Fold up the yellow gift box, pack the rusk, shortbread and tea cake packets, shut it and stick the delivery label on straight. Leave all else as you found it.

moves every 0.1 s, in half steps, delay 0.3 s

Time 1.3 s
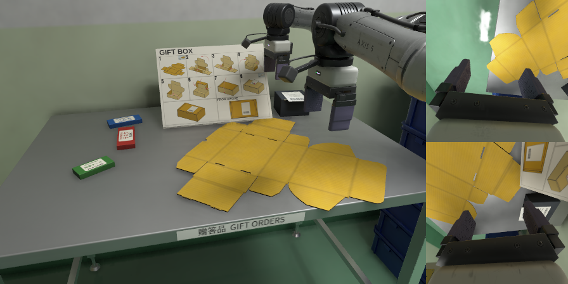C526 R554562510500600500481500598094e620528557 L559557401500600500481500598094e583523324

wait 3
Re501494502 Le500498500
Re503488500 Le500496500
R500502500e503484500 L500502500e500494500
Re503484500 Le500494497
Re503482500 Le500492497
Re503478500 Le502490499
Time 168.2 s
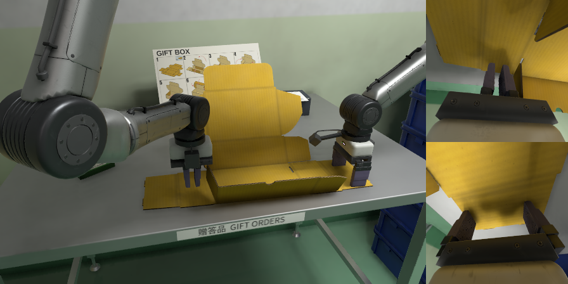C526 R593611433500600500490500599094e654514446 L489601411500600500599500514012e452534341

Re504522438
Re500522436
R498524494e497524436
Re495524433
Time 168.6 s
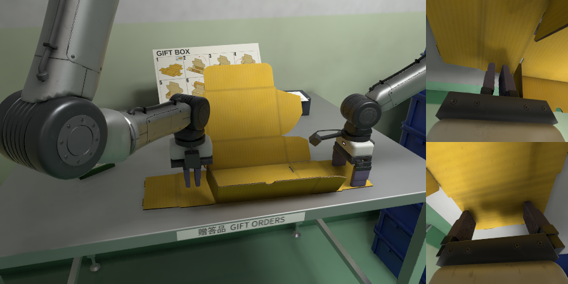C526 R593611433500600500490500599094e658516435 L489601411500600500599500514012e452535341

Re492524433
Re488524431
Re484524429
Re480524428
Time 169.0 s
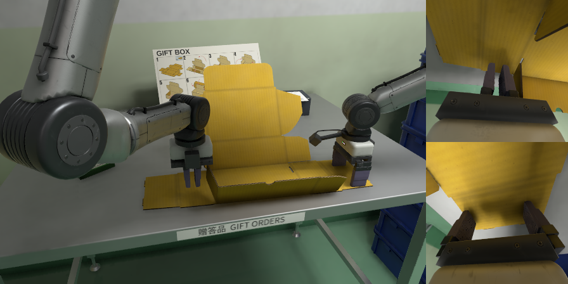C526 R593611433500600500490500599094e659519422 L489601411500600500599500514012e452535341

Re475524426
Re471524424
Re466524424
Re460524423
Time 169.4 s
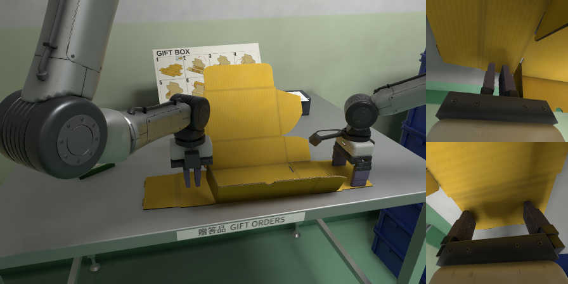C526 R593611433500600500490500599094e658522409 L489601411500600500599500514012e452535341

Re453524424
Re456520437
R498524494
hold
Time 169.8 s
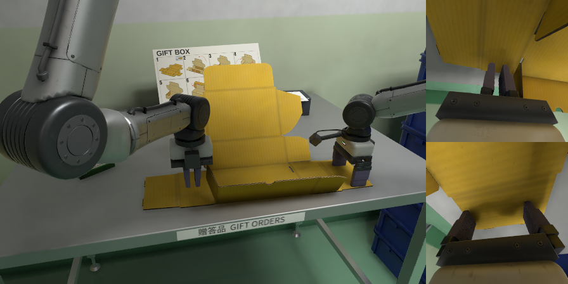C526 R593611433500600500490500599094e652526394 L489601411500600500599500514012e452535341

hold
hold
R497502500500500500460 L467510492500500500540
R496480511500500503460 L438518493500500500540
R491460542498498523460 L437522523498500501540
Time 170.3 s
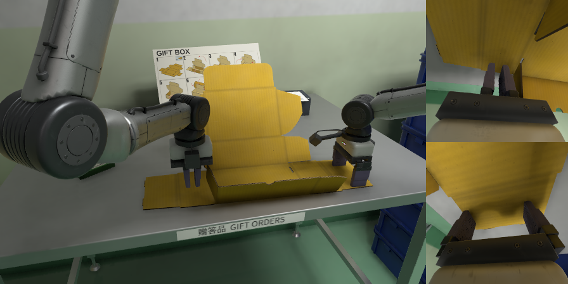C526 R593611433500600500490500599094e648527386 L489601411500600500599500514012e452534341

R489450573496496541460e543476553 L463520558500500500540
R490458599494496551460e538480571 L484524561502500499540
R480470605492496555460e524488580 L488526532500500500540
R470484606492496555460e504502581 L491524505498500501535
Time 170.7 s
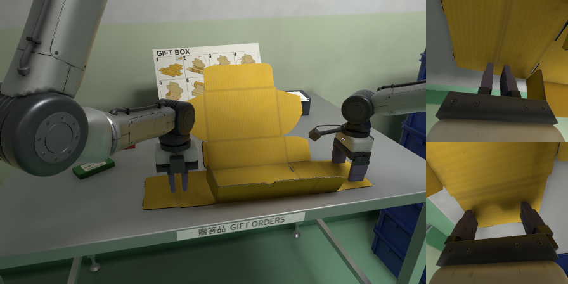C526 R591608435494600499489500599080e651526389 L479604411499600500599501514022e447533342

R468492610493498553460e485516574 L499520498
R463496601493500556461e467528563 L502518496
R455500582493502553500 L499518493
R433516545496502535500 L499518493
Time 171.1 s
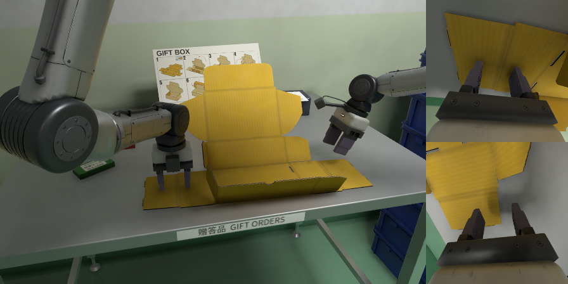C526 R589601453463593494487501599054e656524404 L477609420499600500599501514053e447537349

R418532510499500517500 L499522493
R434538475495504504500
R467530459490510498500 L501522492
R495510454478522496500
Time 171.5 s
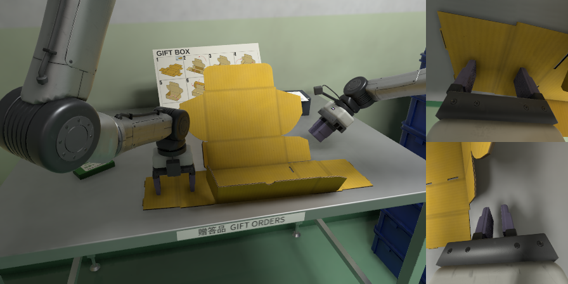C526 R580601472432572491487500599019e647531415 L477611419500600500599500514075e447537348

R506488461466534495500
R511474464461538494500
R510472462459538493500
R504474465459540493500
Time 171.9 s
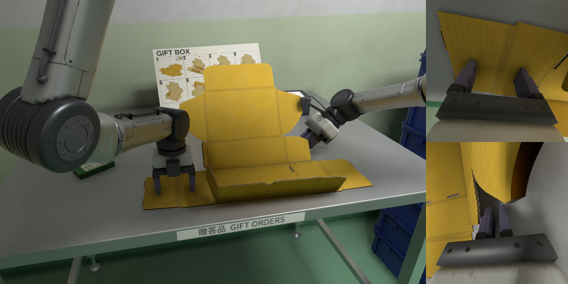C526 R569608468429570490491505599012e641535411 L477611419500600500599500514075e447537349

R500480466461540492500
R492484467461540492500
R488484468461540492500
R484486472463540487500
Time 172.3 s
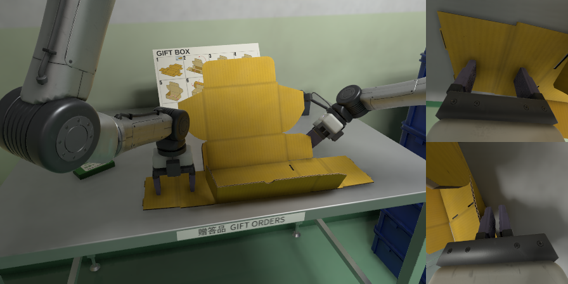C526 R570602460429570491523535591011e645532405 L477612419500600500599500514075e447537348

R482490473464540483500
R479492479466542482500
R478494477467542481500e466518464
R476496478471542475500e456520461
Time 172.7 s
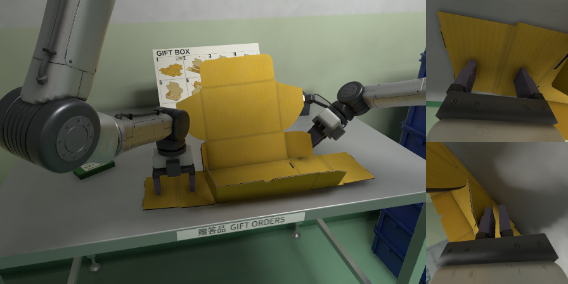C526 R568599453432573491550555567011e645532398 L477612419500600500599500514075e447537348

R475498477475538468500e447522464
R472500480483534462500
R470504478489530457500
R465506475498518452500
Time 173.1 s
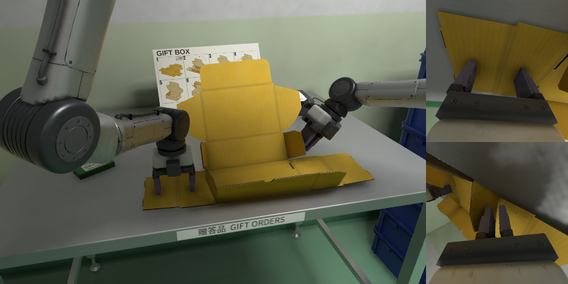C526 R563598449441580492574558535011e639535391 L477611419500600500599500514075e447537348

R458508476504506446500
R450518482508500445500
R448526489508500448500
R466520495505500466500
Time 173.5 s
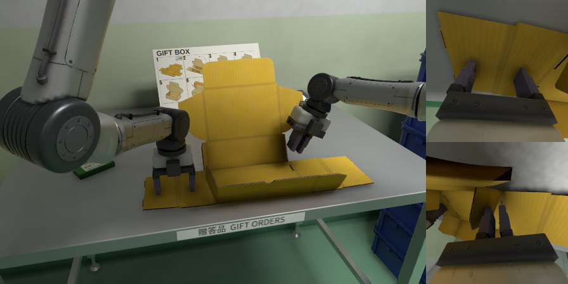C526 R557598445466594495593534513011e625540386 L477612419500600500599500514075e447537348

R487506498
hold
hold
R500502497
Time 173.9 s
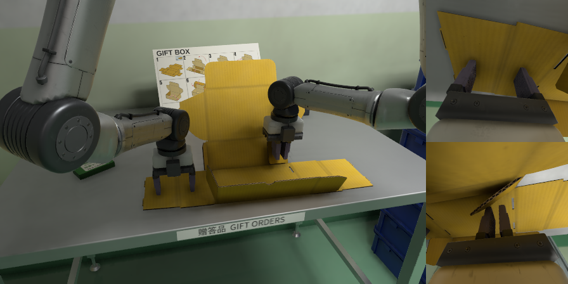C526 R548602443497600500599503513011e608545388 L477611419500600500599500514075e448537348

hold
hold
R502502496
hold
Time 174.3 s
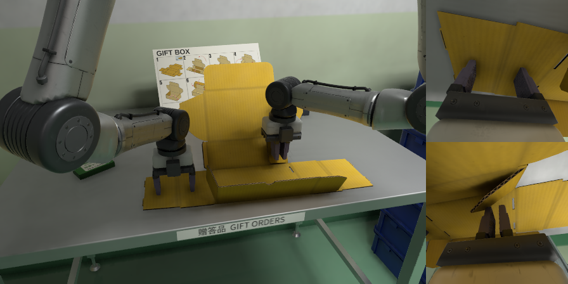C526 R547602443500600500599500513012e608545388 L477611419500600500599500514075e447537348

hold
hold
R505502454
R510498411
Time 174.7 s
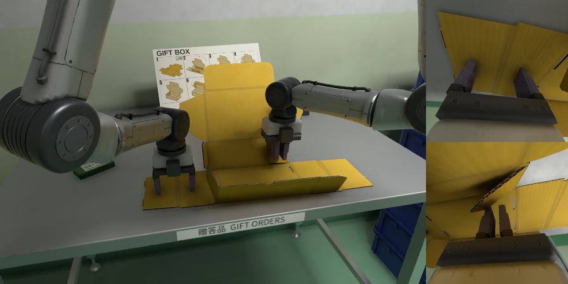C526 R547602442500600500599500513012e608545387 L477611419500600500599500514075e447537348

R526478395499498498500
R540452418
R551430443500500500500
R557422456
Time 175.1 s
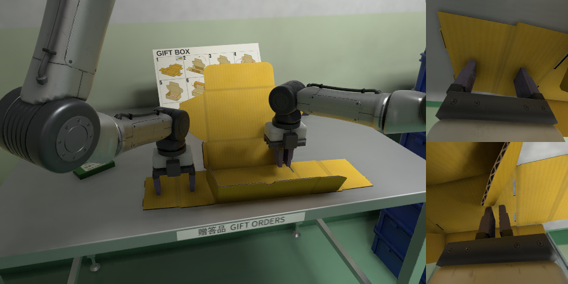C526 R548602431500600500599500513012e610543381 L477611419500600500599500514075e447537348

R555442442
R554472416e566442445
R558490402e572432446
R563500408e573426453
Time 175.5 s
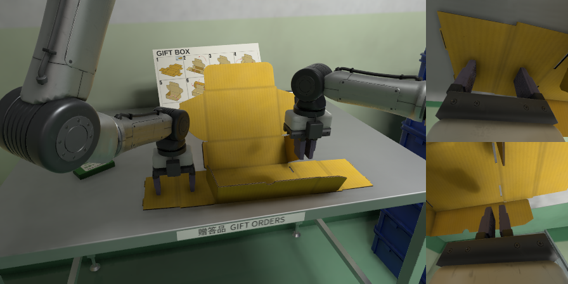C526 R558587419500600501599500514012e621536369 L477611419500600500599500514075e447537348

R565528425e564436471
R560562448e549458492
R541588477e519496513
R520596504
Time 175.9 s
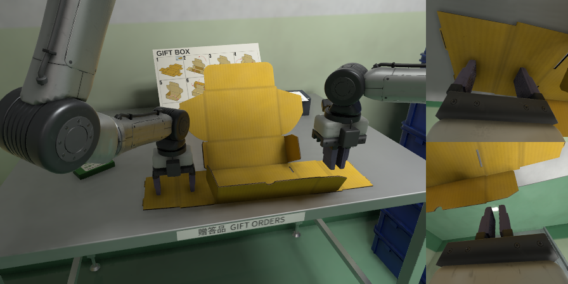C526 R570586400500600500599500514012e636522358 L477611419500600500599500514075e447537348

R502574533
R498540549
R506508559
R513488560
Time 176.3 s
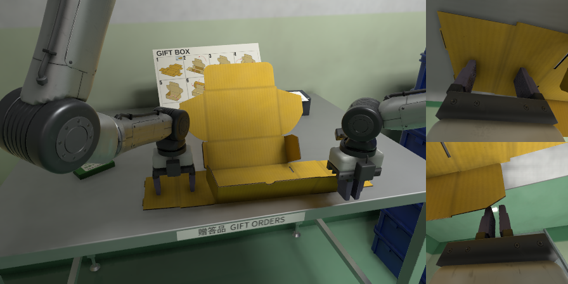C526 R577602396500600500599500514012e641519359 L477611419500600500599500514075e447537348

R503478561
R482478558
R462482551
R450484540
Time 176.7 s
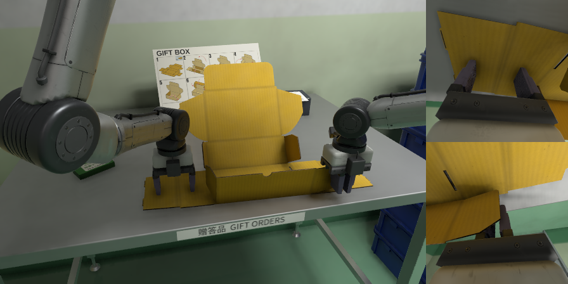C526 R578605409500600500599500514012e639525366 L477611419500600500599500514075e447537348

R442490531
R437494523
R434500512e443532517
R433506502
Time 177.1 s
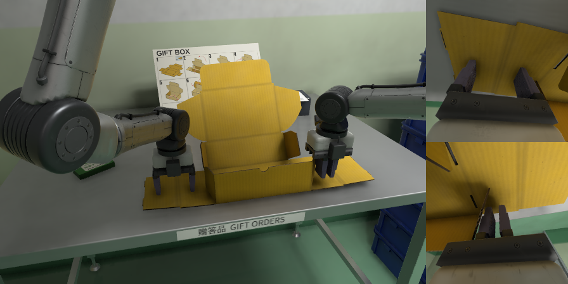C526 R570601419500600500599500514011e634531372 L477611419500600500599500514075e447537348

R437514488
R445518476
R467514481
R493504495
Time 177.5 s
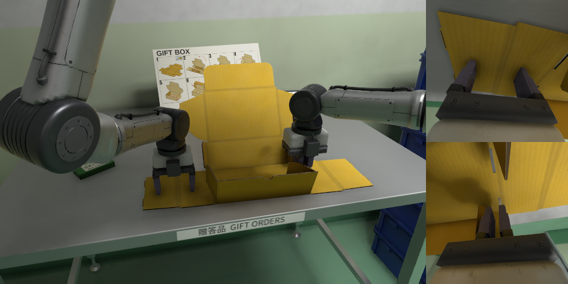C526 R556602422500600500599500514011e622538375 L477611419500600500599500514075e447537348

R527496519
R553492534
R570492532
R577496518
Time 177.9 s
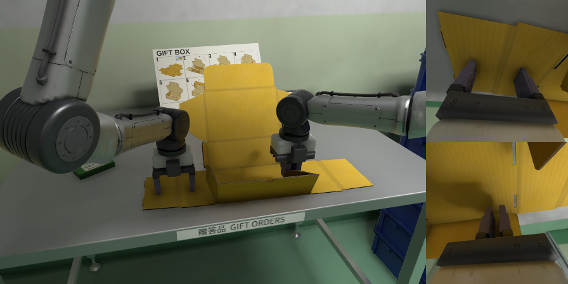C526 R550604420500600500599500514012e616540374 L477611419500600500599500514075e447537348

R579500500
R576502490
R549502489
hold
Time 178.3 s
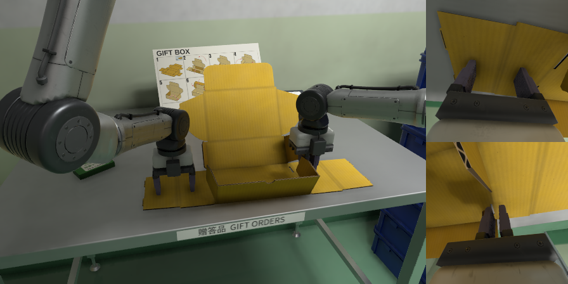C526 R564602426500600500599500514012e625537376 L477611419500600500599500514075e447537348

hold
hold
R503500497
hold
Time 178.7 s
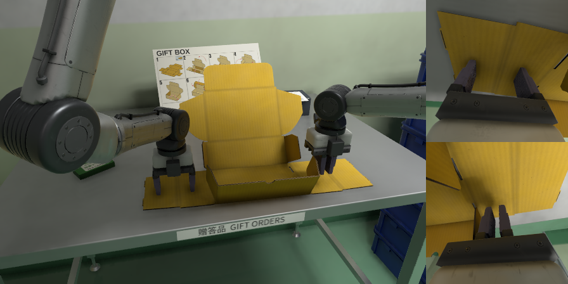C526 R572603424500600500599500514012e634533375 L477611419500600500599500514075e447537348

hold
R506500498
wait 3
R523498502500500500540
R542496506500500500540e538482510
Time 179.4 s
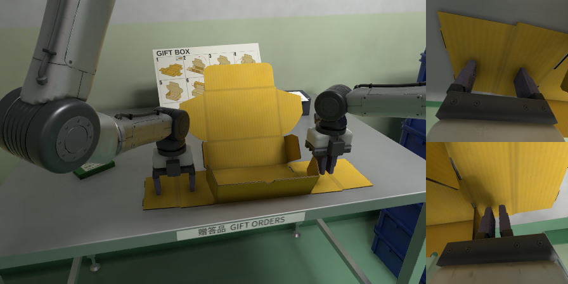C526 R573602424500600500599500514012e634533375 L477611419500600500599500514075e447537348

R553498509498500501540
R549502513498500504540
R547506517498500504540
R547510523500500503540
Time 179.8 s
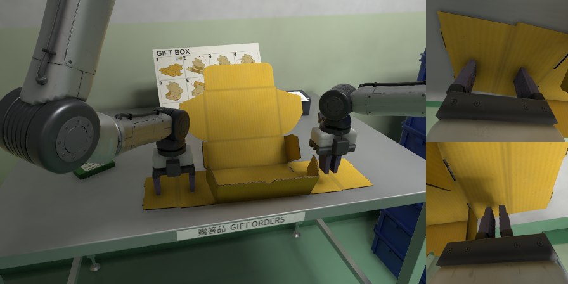C526 R577602425500600500599500514015e638531376 L477611419500600500599500514075e447537348

R544512526500500503533
R541516528500502503500
R536518529500502503500
R532522528500500503500
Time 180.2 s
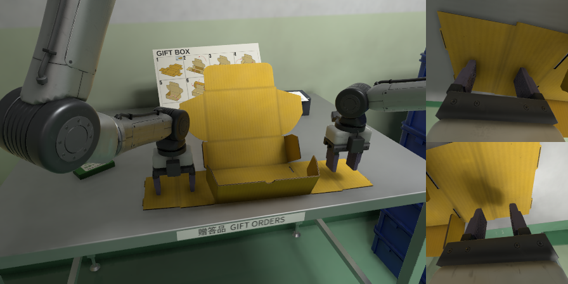C526 R585603428497600499599503514046e645527379 L477611419500600500599500514075e447537348

R519524515
R507526505
R499524498500500497500
R497518497
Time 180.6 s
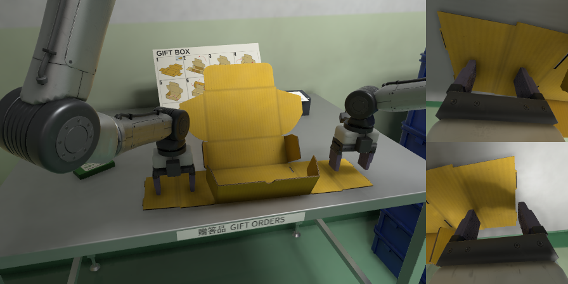C526 R594607435495600499599505513075e649526383 L477611419500600500599500514075e447537348

R490510495500500497500
R485506495
R483504493
hold
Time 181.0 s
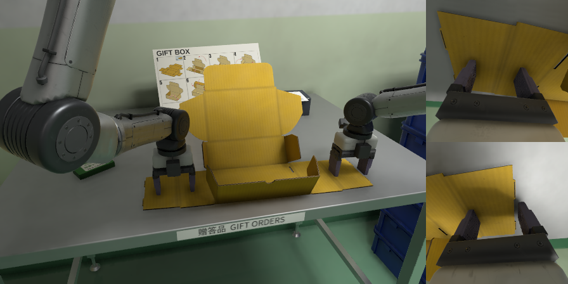C526 R594611436496600499599504513075e647528384 L477611419500600500599500514075e447537348

R495504497
hold
hold
R493500495
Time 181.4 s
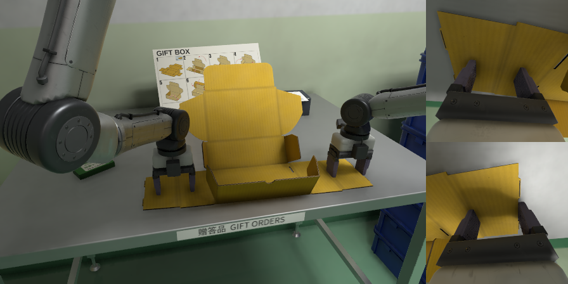C526 R593612436497600500599503513075e646529384 L477612419500600500599500514075e447537348

R492494497500500503500
R489480496498500507500
R486464496498500513500
R482458494499500514500
R479458494499500514500
R475460493497500515500
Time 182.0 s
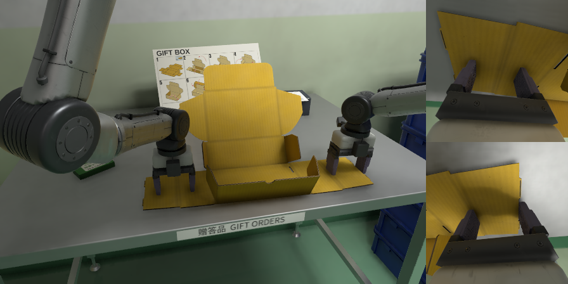C526 R592609436495600499599505513077e646528384 L477611419500600500599500514075e447537348

R472462492497500515500
R468464493497500515500
R472472492497500515500
R503502497
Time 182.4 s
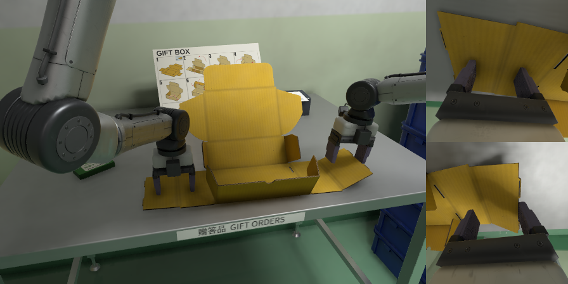C526 R590601435488599498598512513076e650525384 L477611419500600500599500514075e447537348

R537534503
R542564503499500508500
R531574502499500511500
R510546499497500515500
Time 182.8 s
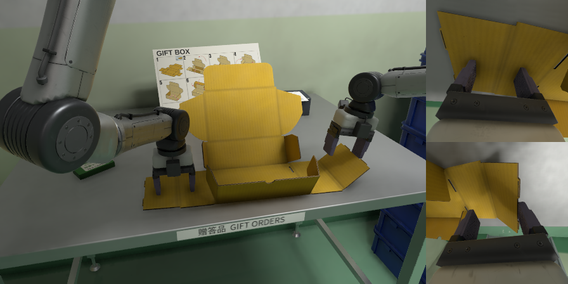C526 R589598435481598497597520513075e653523384 L477611419500600500599500514075e447537348

R493506498497500521500
R489474496495500528500
R490460495495500534500
R483456493496500532500
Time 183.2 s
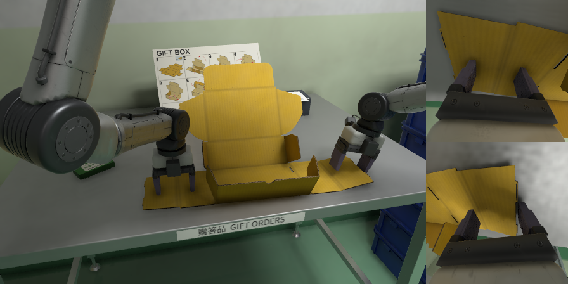C526 R593609436473596496595527513075e654522386 L477611419500600500599500514075e447537348

R475460493497500527500
R479476494497500515500
hold
hold
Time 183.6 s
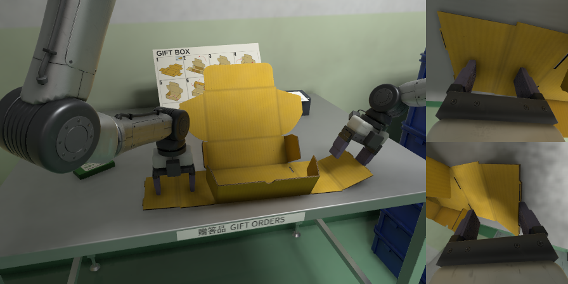C526 R590601435452587494586549512075e660517389 L477611419500600500599500514075e447537348

hold
R500502497500500500460
R500502497500500500460
R500502497500500500460
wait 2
R499502498498500501460
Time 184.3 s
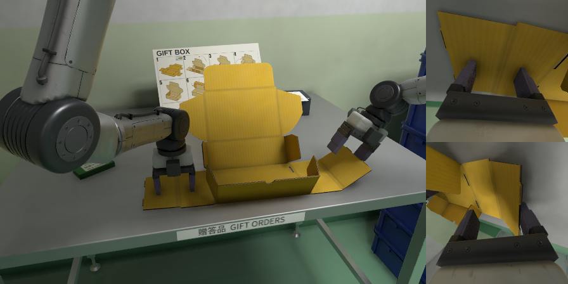C526 R588598435448585493584553512075e662515389 L477611419500600500599500514075e447537348

R502502499500500500460
R502502499500500500460
R502500499500500500461
hold
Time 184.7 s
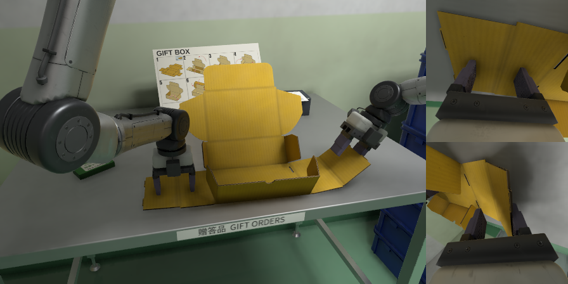C526 R588599435447585493584553511043e662515389 L477611419500600500599500514075e447537348

hold
hold
hold
R504502499
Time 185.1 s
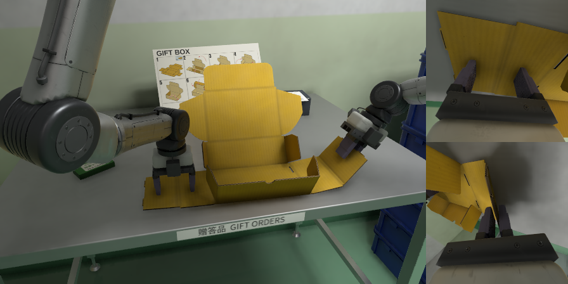C526 R588599435447585493584553511007e662515389 L477611419500600500599500514075e447537348

L500514494
L500498500
L491484502499500498500
L476474503502500496500
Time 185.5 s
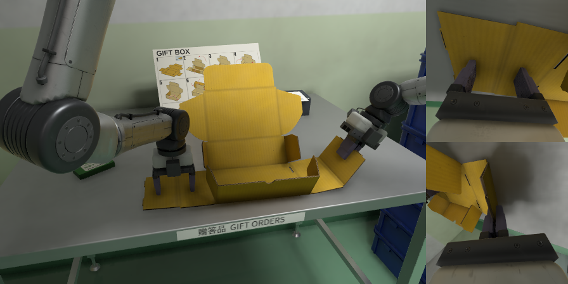C526 R588599435447584493584554511002e662516389 L477611419500600500599500514075e447537348

L453478498502500493500
L436490487500502494500
L444504485
L474518491500500497500
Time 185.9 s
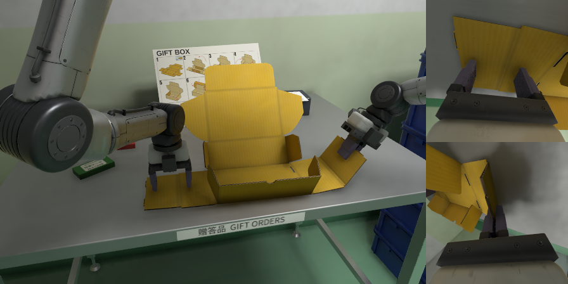C526 R588599435447585493584553511002e662515389 L474608420502600501599498514075e445536348

L499526498500500500500
L504522502
R497502500 L507514502500500503500
R492502499 L515508503
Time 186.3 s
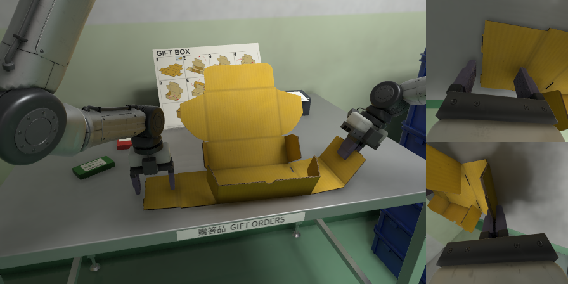C526 R588599435447584493584554511002e662515389 L465609417505600500599495514075e437531346

R489500499 L517504501
L511504501
hold
hold
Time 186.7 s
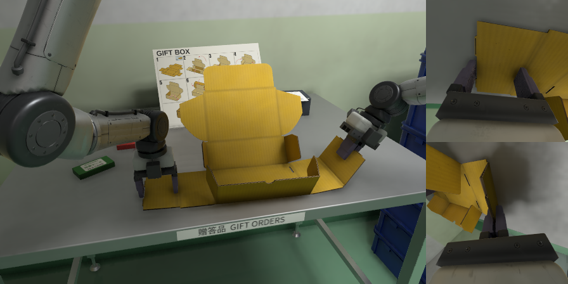C526 R588599435448585493584553511002e661516389 L467612418503600500599497514075e440533347

R493502498 L508498501
L511492501500500497500
L514478501501500492500
R490500498 L516466500502500487500
R487500498 L517460501503500485500
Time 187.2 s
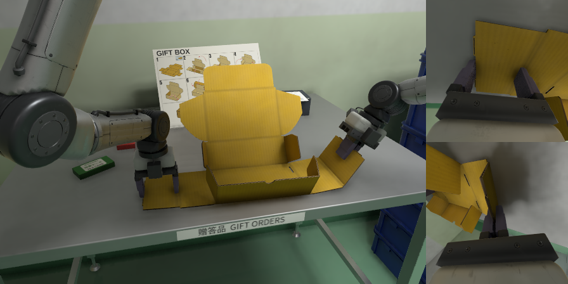C526 R587599435448585493585552512002e661516389 L467612418503600500599497514075e440533347

L521460503503500485500
L524460503503500485500
L528462502503500485500
R487500498 L531464502503500485500
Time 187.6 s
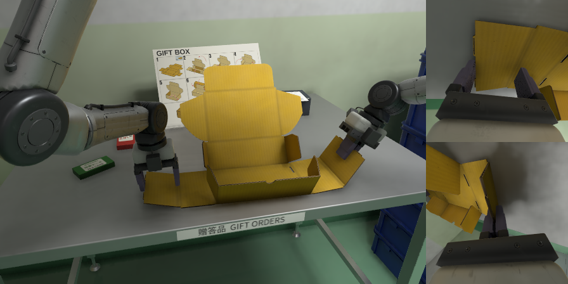C526 R588599435449586493585551512002e661516389 L468606418508600501599492514076e438531346

L527472503503500485500
R496502498 L495500497
R503502500 L461534494
L454566492500500494500
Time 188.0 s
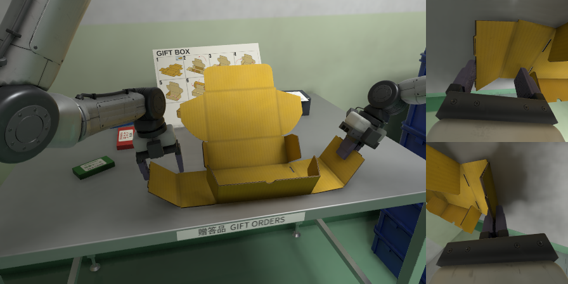C526 R588599435449586493585551512002e661516389 L471598419515599502598485514076e436529344

R503500500 L470574497502500490500
L494546500503500485500
L510506502503500479500
L513474499505500472500
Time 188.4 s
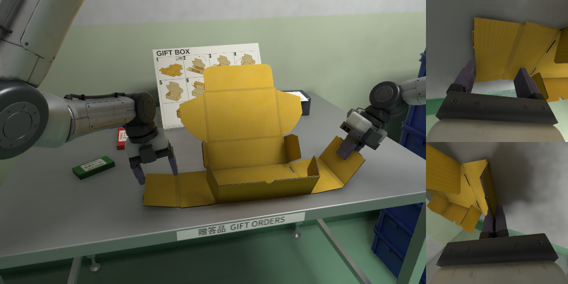C526 R588599435447585493584553511002e661516390 L467603418521598503597479514075e433528344

L510460499505500466500
L518456503504500468500
R497500500 L527460506503500473500
L524476503503500485500
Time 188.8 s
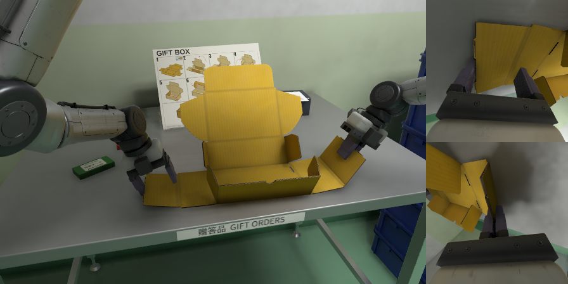C526 R588599435447585493584553512002e662516389 L467606418535593505593464513075e431527345

hold
hold
hold
L502502499499500498460
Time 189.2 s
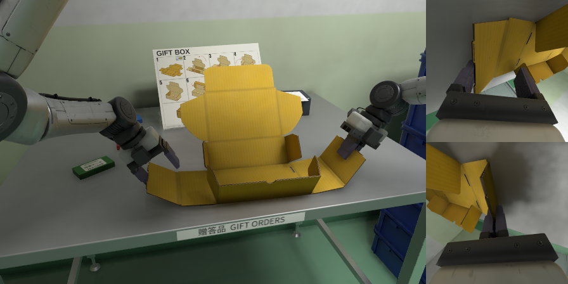C526 R588599435448585493584553512002e662516389 L471598419551586507585448512075e427524344

L502502499500500500460
L502502499500500500460
hold
hold
L503502500500500500460
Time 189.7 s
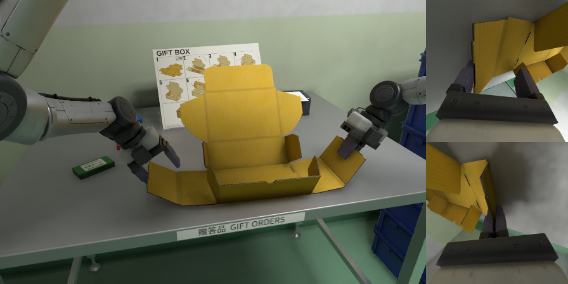C526 R588599435448585493584553512002e662516389 L471598418552585507584448512075e427524344

L503502500500500500460
L504502499500500497460
L503502500500500497460
L500500500500500500500
